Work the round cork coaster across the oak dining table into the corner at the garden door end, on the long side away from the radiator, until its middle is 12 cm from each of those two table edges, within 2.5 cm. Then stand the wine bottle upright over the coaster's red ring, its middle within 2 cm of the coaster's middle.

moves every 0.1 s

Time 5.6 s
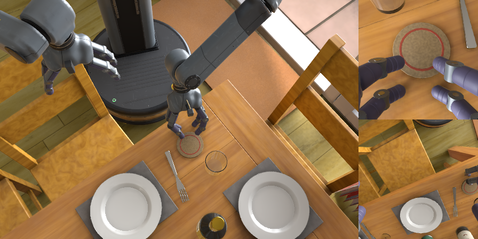C571 R439724355500600500597500524152t522413676i522587676m478587676r478413676e345677401 L512814348511587451403500477036t522528676i522472676m478473676r478529676e580704434

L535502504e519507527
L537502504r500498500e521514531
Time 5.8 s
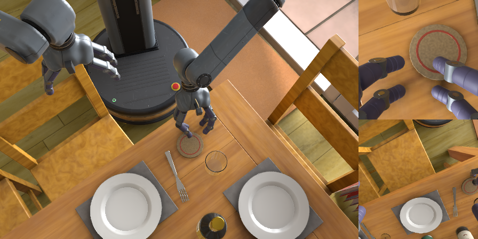C571 R439724355500600500597500524152t522413676i522587676m478587676r478413676e345677401 L519814349511587451403500477036t522528676i522472676m478473676r478529676e584706440

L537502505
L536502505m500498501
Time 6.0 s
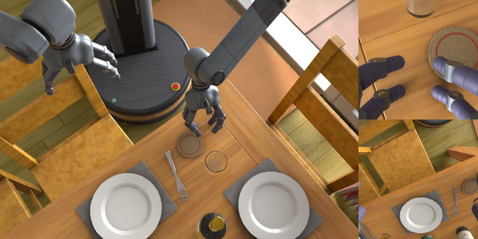C571 R439724355500600500597500524152t522413676i522587676m478587676r478413676e345677401 L527814350511587451403500477036t522528676i522472676m478473676r478529676e588708447

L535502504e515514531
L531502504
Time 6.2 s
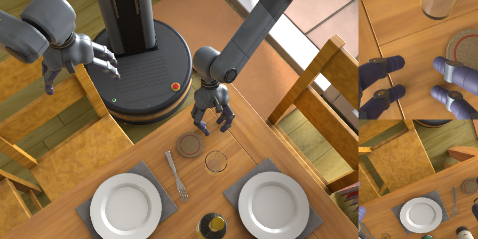C571 R439724355500600500597500524152t522413676i522587676m478587676r478413676e345677401 L535814350511587451403500477036t522528676i522472676m478473676r478528676e591711454

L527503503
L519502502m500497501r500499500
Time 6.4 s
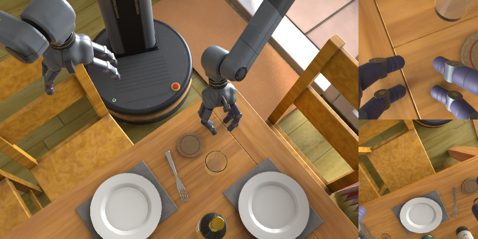C571 R439724355500600500597500524152t522413676i522587676m478587676r478413676e345677401 L540814351511587451403500477036t522528676i522472676m478474676r478528676e593713459

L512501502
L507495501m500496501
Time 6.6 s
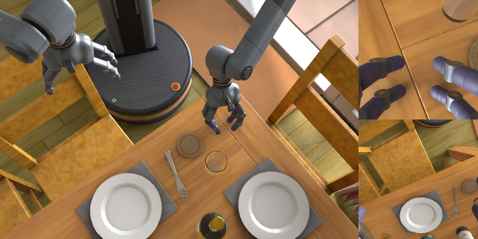C571 R439724355500600500597500524152t522413676i522587676m478587676r478413676e345677401 L543814352511587451403500477036t522528676i522472676m478473676r478528676e594713461

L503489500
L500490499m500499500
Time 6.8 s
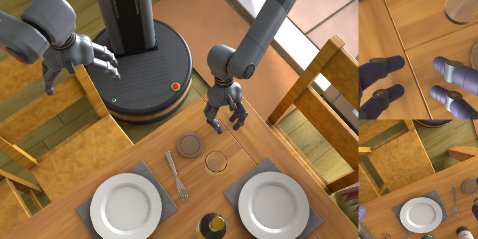C571 R439724355500600500597500524152t522413676i522587676m478587676r478413676e345677401 L544812352512587451403500477036t522528676i522472676m478471677r478527676e594713462

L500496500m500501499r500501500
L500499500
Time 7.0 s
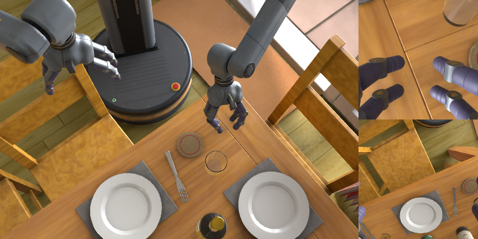C571 R439724355500600500597500524152t522413676i522587676m478587676r478413676e345677400 L544811352512587451403500477036t522528676i522472676m478471676r478527676e594713462

hold
L499500500m500501500
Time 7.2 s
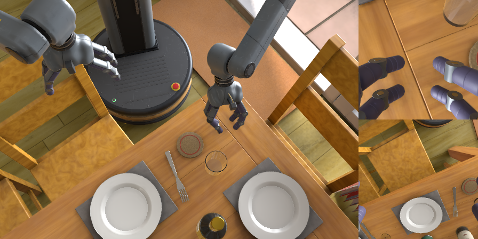C571 R439724355500600500597500524152t522413676i522587676m478587676r478413676e345677401 L544811352512587451403500477036t522528676i522472676m478472676r478528676e594713463

L496499498
L492497495
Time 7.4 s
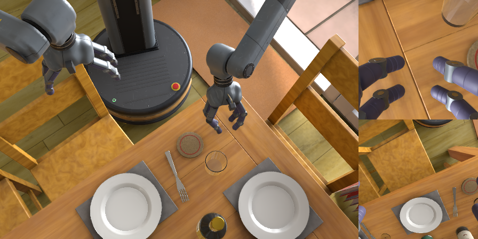C571 R439724355500600500597500524152t522413676i522587676m478587676r478413676e345677401 L542810351512587451403500477036t522528676i522472676m478472676r478528676e594712462

L485496490
L479495485
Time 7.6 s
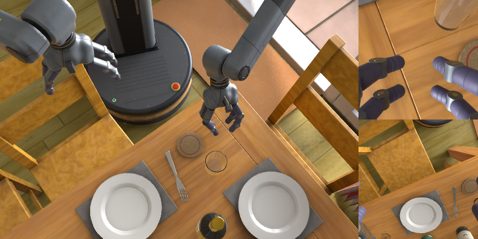C571 R439724355500600500597500524152t522413676i522587676m478587676r478413676e345677401 L539809348512587451403500477036t522528676i522472676m478472676r478528676e593712458

L472495480500499500500
L466495477e483492462
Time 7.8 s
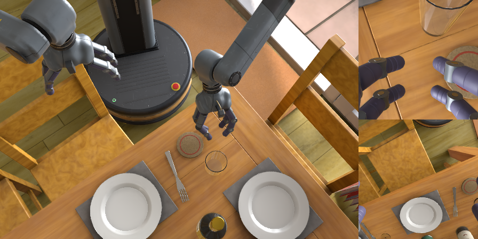C571 R439724355500600500597500524152t522413676i522587676m478587676r478413676e345677401 L532808344512587452403500476036t522528676i522472676m478472676r478528676e590711451

L464497476e479492460
L464499476e478497462
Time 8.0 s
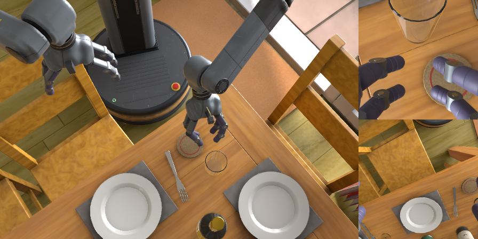C571 R439724355500600500597500524152t522413676i522587676m478587676r478413676e345677400 L524808338512587452403500476036t522528676i522472676m478472676r478528676e585709442

L469502480e480499469
L475502483
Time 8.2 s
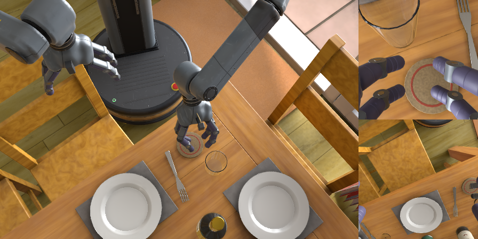C571 R439724355500600500597500524152t522413676i522587676m478587676r478413676e345677401 L517808334512587452403501476036t522528676i522472676m478472676r478528676e580709435

L483501488
L489500493
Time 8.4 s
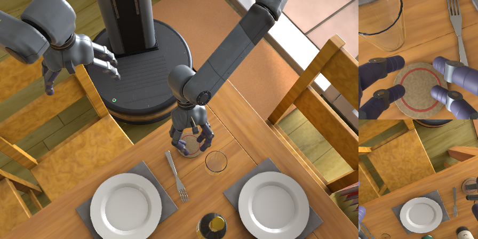C571 R439724355500600500597500524152t522413676i522587676m478587676r478413676e345677401 L514809331512587452403500476036t522528676i522472676m478472676r478528676e577709430

hold
L499500500
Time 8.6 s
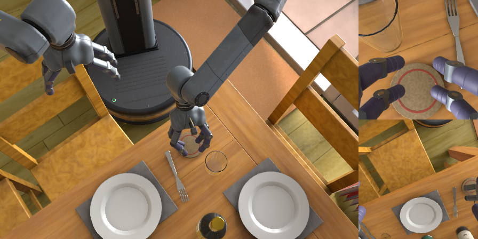C571 R439724355500600500597500524152t522413676i522587676m478587676r478413676e345677401 L513809331512587452403500476036t522528676i522472676m478472676r478528676e576709429

hold
hold
L500501500
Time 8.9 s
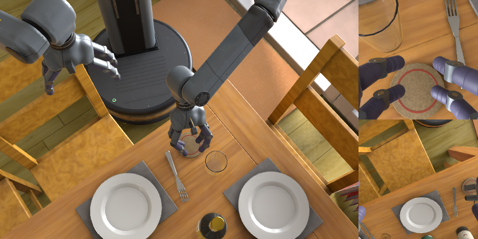C571 R439724355500600500597500524152t522413676i522587676m478587676r478413676e345677401 L513809331512587451403500476036t522528676i522472676m478472676r478528676e577709429

L500502501
L500503501
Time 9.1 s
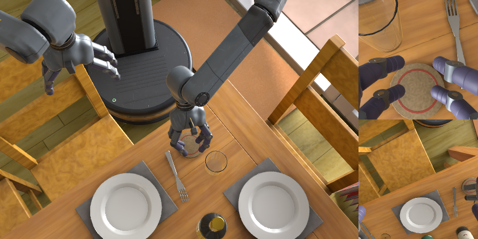C571 R439724355500600500597500524152t522413676i522587676m478587676r478413676e345677401 L513809331512587451403500476036t522528676i522472676m478472676r478528676e577709429

L500504500
L500504500
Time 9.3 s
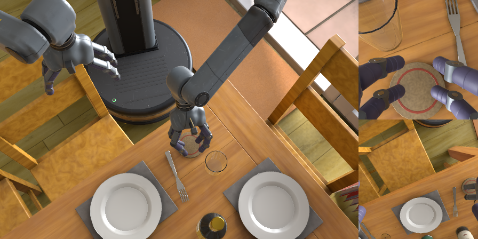C571 R439724355500600500597500524152t522413676i522587676m478587676r478413676e345677401 L513810331512587451403500476036t522528676i522472676m478472676r478528676e576710429

L500503501
L500503501
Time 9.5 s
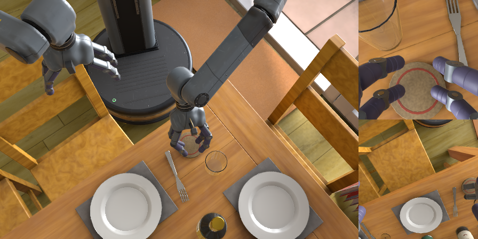C571 R439724355500600500597500524152t522413676i522587676m478587676r478413676e345677401 L513811331512587451403500476036t522528676i522472676m478472676r478528676e576710429

L500505500
L500506500
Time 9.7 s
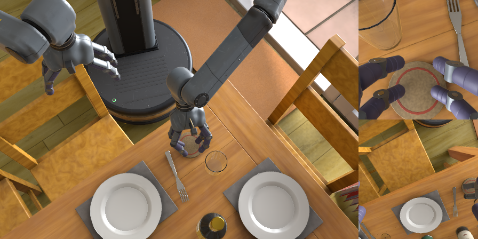C571 R439724355500600500597500524152t522413676i522587676m478587676r478413676e345677401 L513812331512587451403500476036t522528676i522472676m478472676r478528676e576710429

L500506500
L500500500
